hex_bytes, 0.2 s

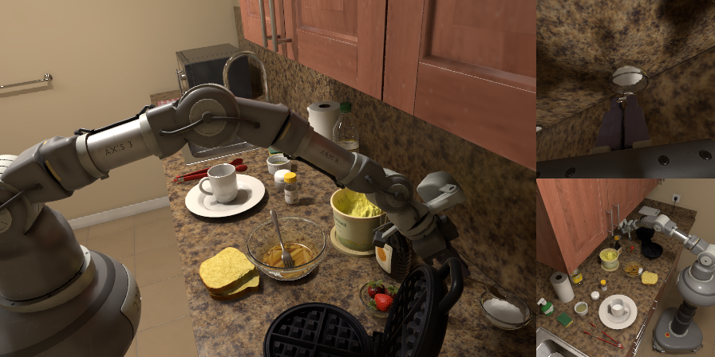R 315 538 536, 61 78 -14, 22 1 98, 7. Camera 667, -5 49 87, 99 10 0

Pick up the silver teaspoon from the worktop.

7B57E686880380380BFFF
